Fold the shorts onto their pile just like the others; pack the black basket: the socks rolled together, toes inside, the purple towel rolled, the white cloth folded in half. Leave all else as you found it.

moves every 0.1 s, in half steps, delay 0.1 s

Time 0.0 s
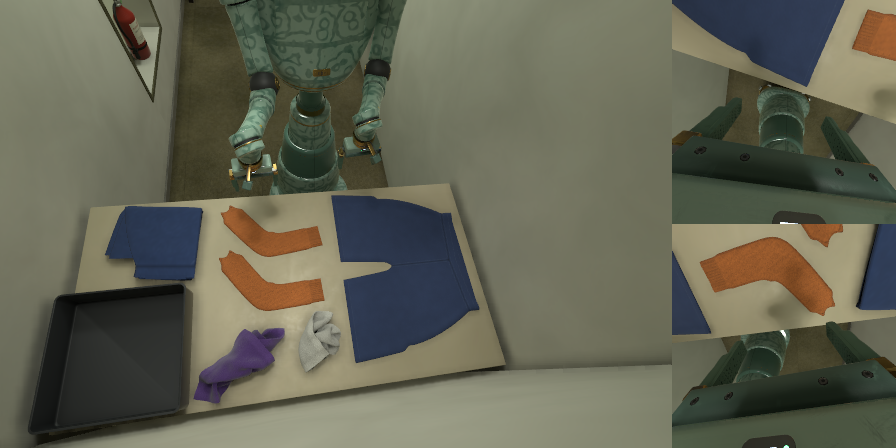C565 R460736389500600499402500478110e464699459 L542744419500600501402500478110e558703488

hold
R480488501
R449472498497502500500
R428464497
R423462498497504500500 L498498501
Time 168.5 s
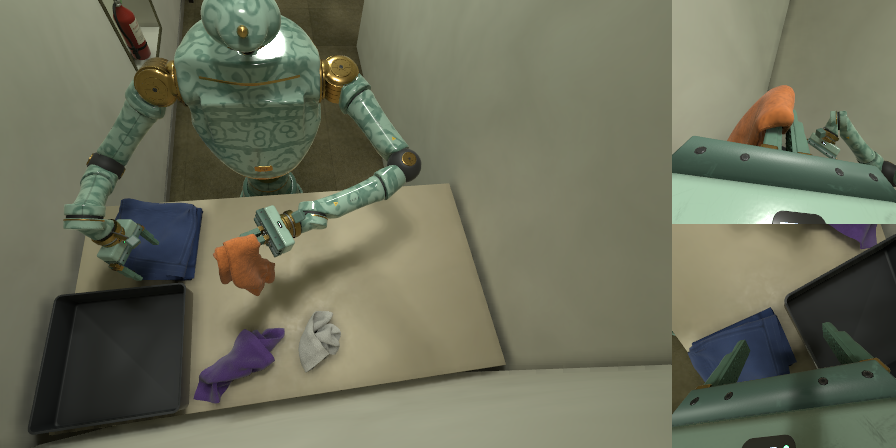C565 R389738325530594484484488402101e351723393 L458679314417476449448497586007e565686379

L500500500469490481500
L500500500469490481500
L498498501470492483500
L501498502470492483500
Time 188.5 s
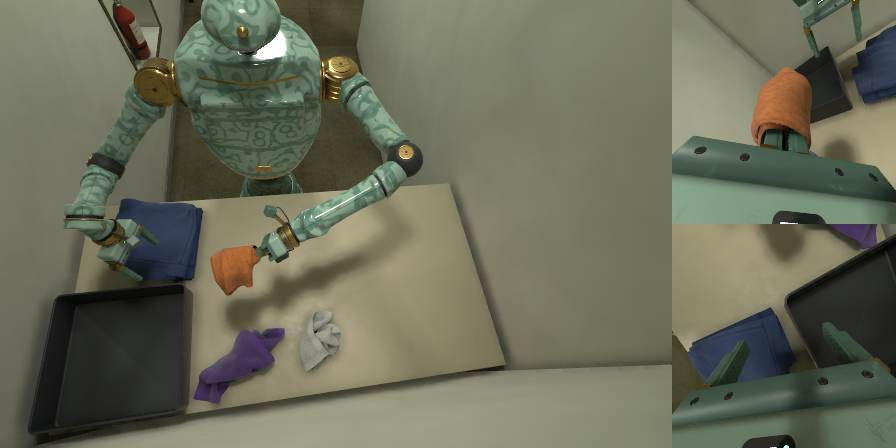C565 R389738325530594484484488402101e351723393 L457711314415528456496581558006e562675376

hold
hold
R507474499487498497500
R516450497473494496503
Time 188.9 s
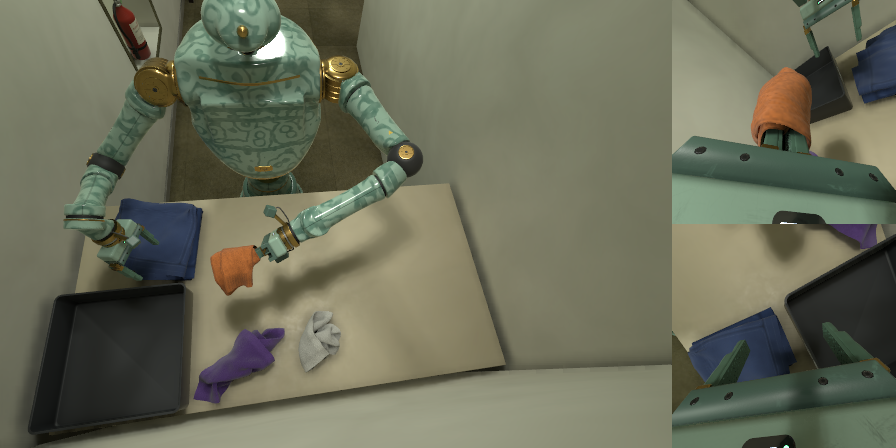C565 R389738325530594483484487402101e351723393 L457711314415528456496581558006e562675376

R522444498468492496500
R524448498468492496500e522524505
R529452497468494496500e533530502
R532456497468494496500e537532501
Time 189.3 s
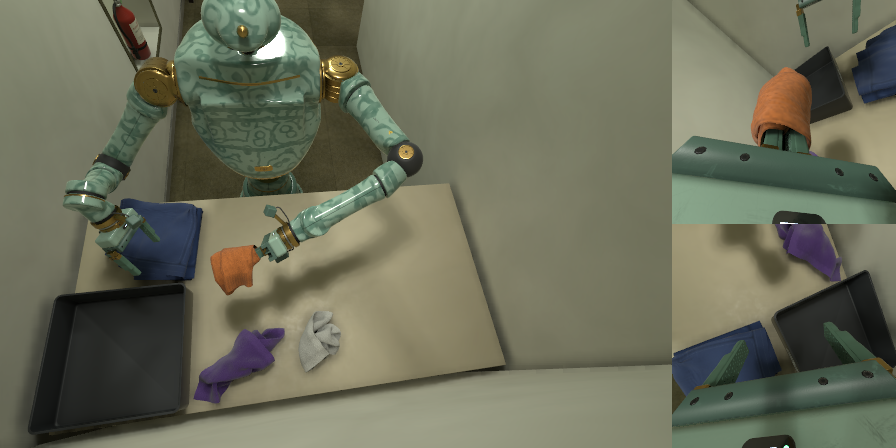C565 R394726324535586463488465407104e353726395 L457711314415528456496581558006e562675376

R536458499469494494500e543532501
R538462499469492494503
R541466500468492496500
R544470500468494496500
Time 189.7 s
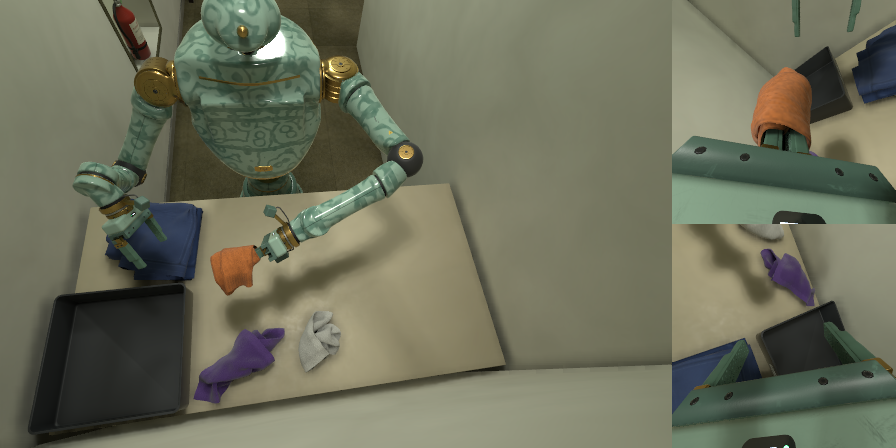C565 R402717324540574446491444417107e362733395 L457711314415528456496581558006e562675376

R547474500468494496500e579540508
R548476502469494497500e587540511
R551478502469494494500e592536520
R552482504469492494500e594532529
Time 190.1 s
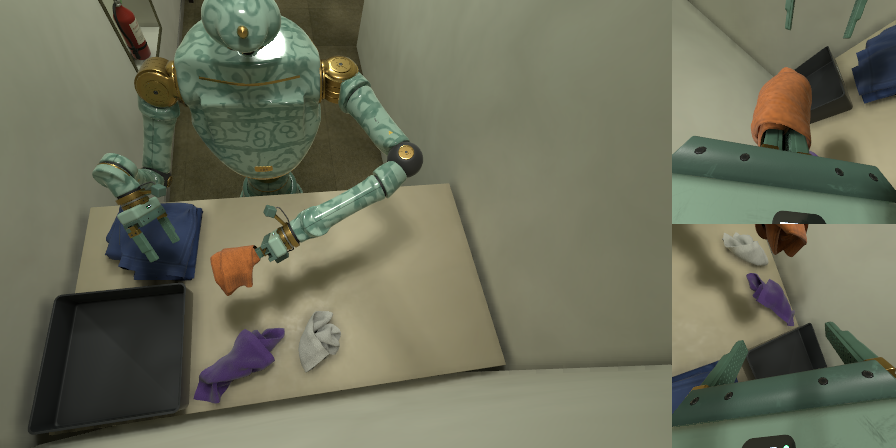C565 R413711324546555431492425435107e383744398 L457711314415528456496581558006e562675376

R553484505468492496500e593528537
R551486505469494497500e578522542
R531492503482498497500e520512530
Re460502515
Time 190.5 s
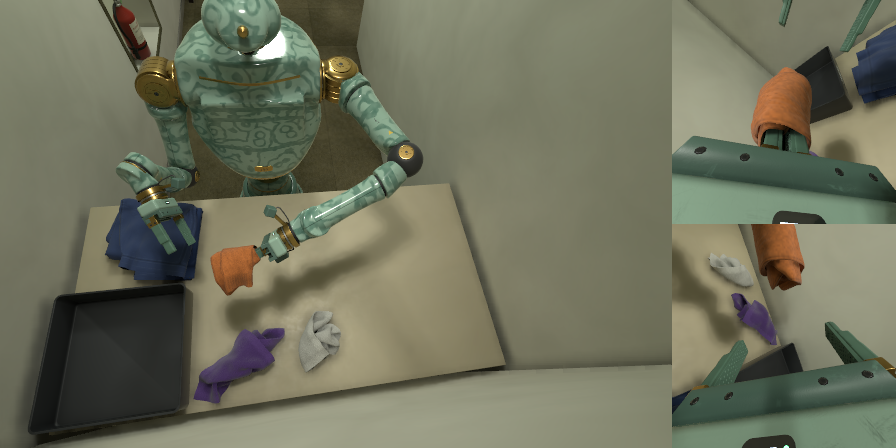C565 R423708325550540423492413450107e397748406 L457711314415528456496581558006e562675376

Re433494506
Re427490503
R510498502494498499503e444492510
R534496503485498497500e490506529
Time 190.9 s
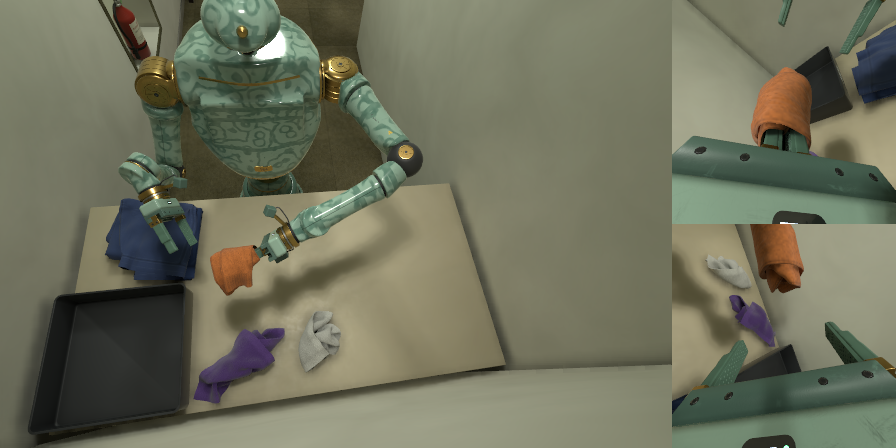C565 R424708325550538423492413452110e383747407 L457711314415528456496581558006e562675376

R552496504475500492500e545520548
R565500506473504489500e580526566
R572506508473508489500e589520577
R574510509474508488500e584510583
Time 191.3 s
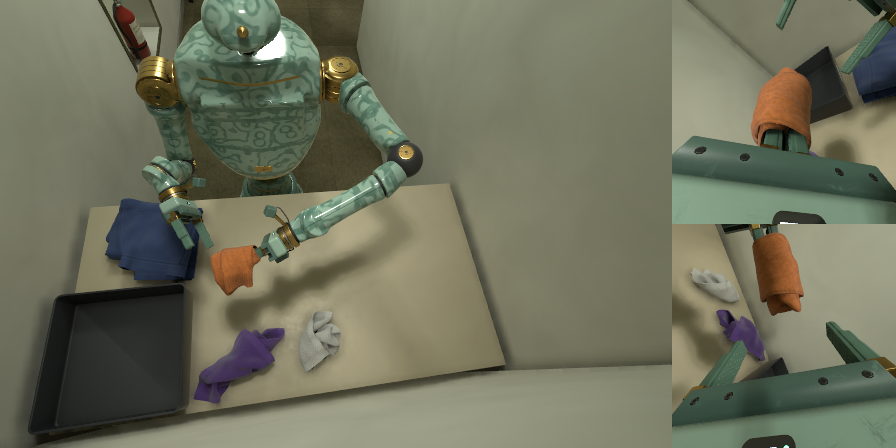C565 R437709326550520416485406469110e397751420 L457711314415528456496581558006e562675376

R565510506478506489500e567502572
R535506505486504493500e533498540
Re506500513
hold
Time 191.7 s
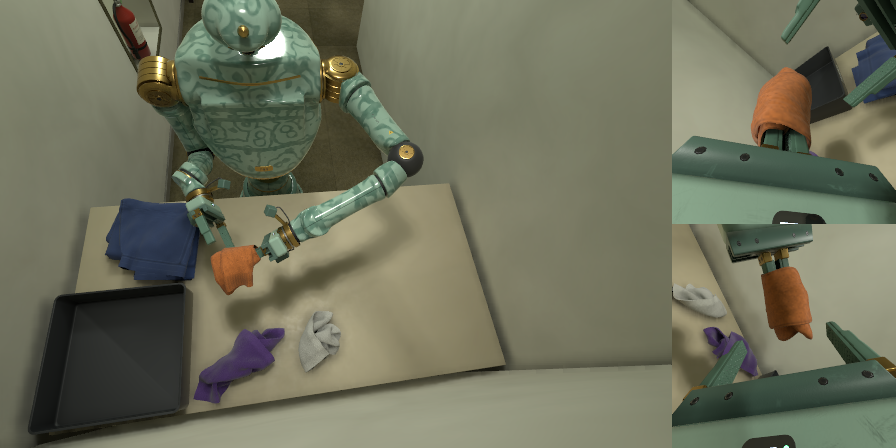C565 R446710327548508413479404480110e406752429 L457711314415528456496581558006e562675376

hold
hold
hold
hold
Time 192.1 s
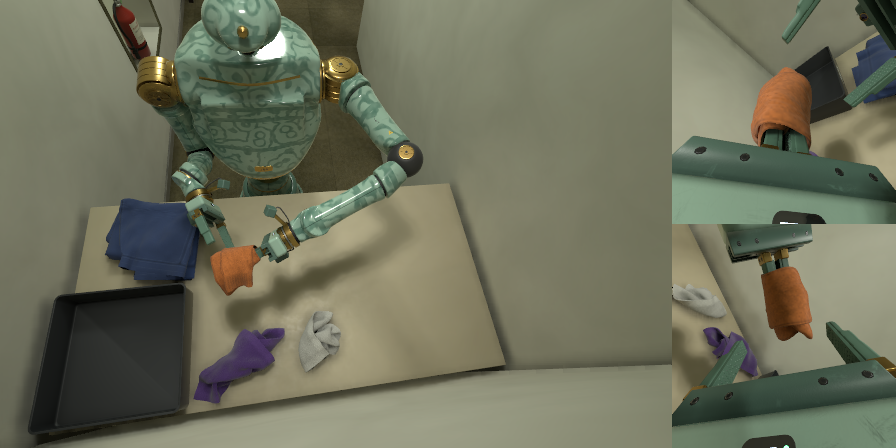C565 R445710327548508413479404480110e406752430 L457711314415528456496581558006e562675376

hold
hold
hold
hold
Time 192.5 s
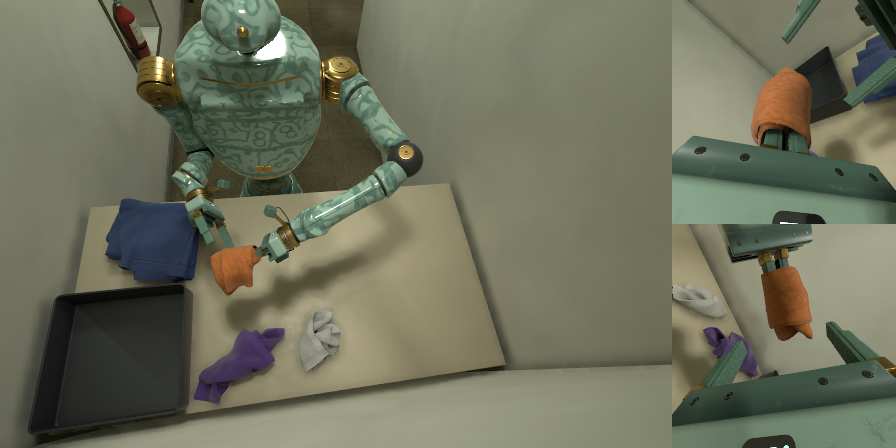C565 R445710327548508413479404480110e406752430 L457711314415528456496581558006e562675376

hold
hold
hold
hold
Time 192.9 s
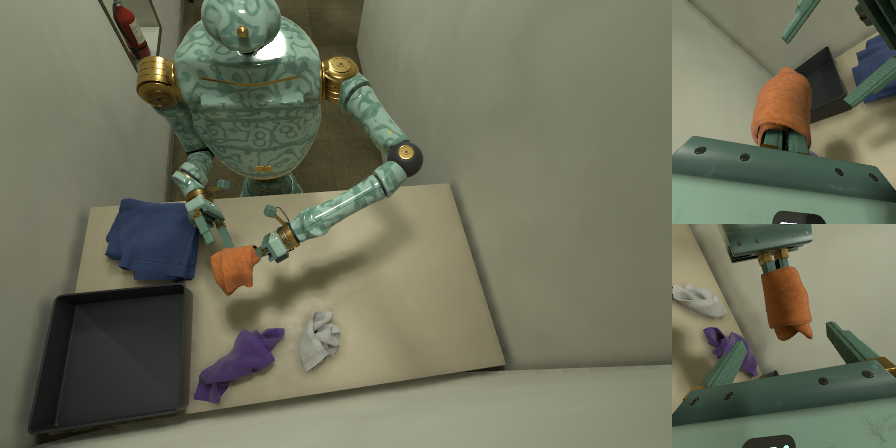C565 R445710327548508413479404480110e406752430 L457711314415528456496581558006e562675376

hold
hold
hold
hold
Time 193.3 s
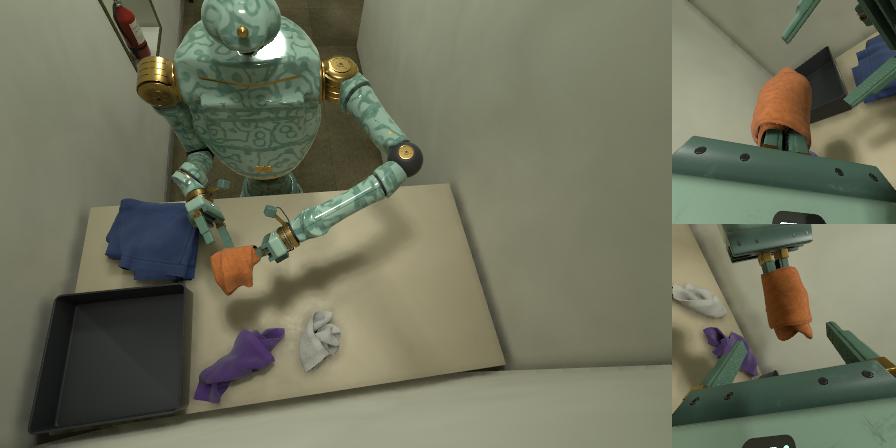C565 R445710327548508413479404480110e406752430 L457711314415528456496581558006e562675376

hold
hold
hold
hold
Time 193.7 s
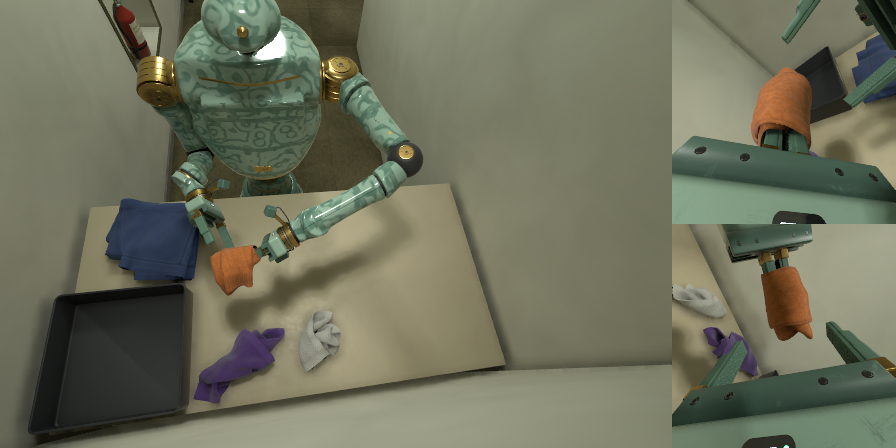C565 R445710327548508413479404480110e406752430 L457711314415528456496581558006e562675376

hold
hold
hold
hold
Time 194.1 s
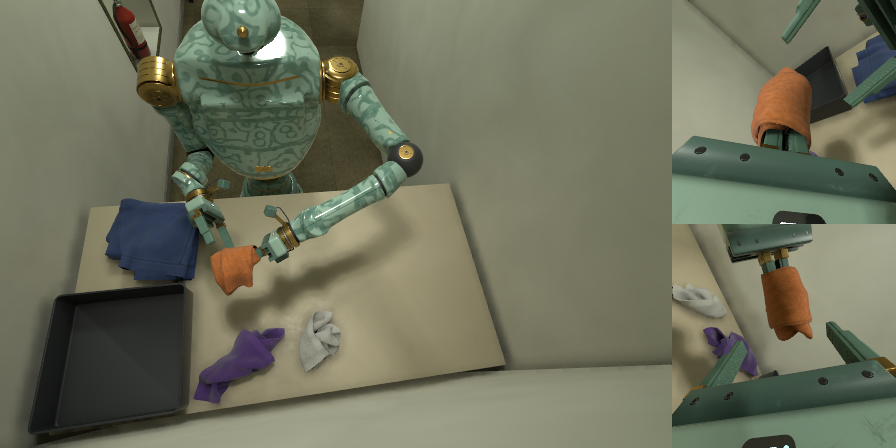C565 R445710327548508413479404480110e406752430 L457711314415528456496581558006e562675376

R511502485500500500497e495500481
R520504471500500500494e489498465
R522504464e497498461
R520504465
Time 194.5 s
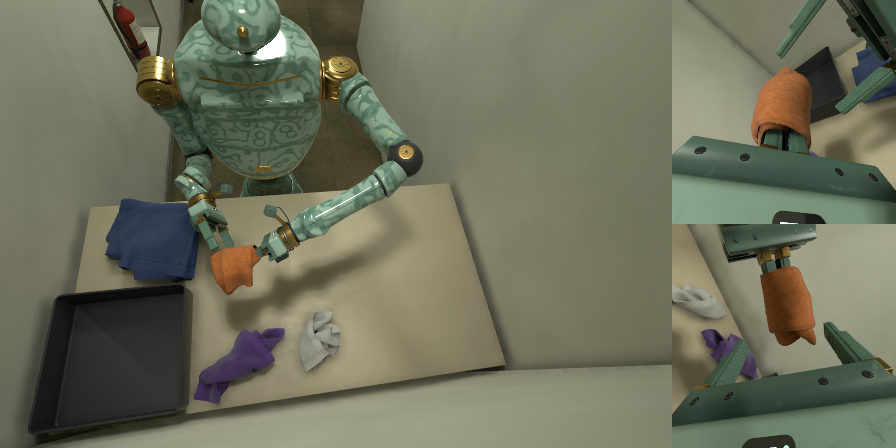C565 R448711322548508413479404480104e405752426 L457711314415528456496581558006e562675376

R522504467
R522502467501500502495
R520502465
R519504463500500500497
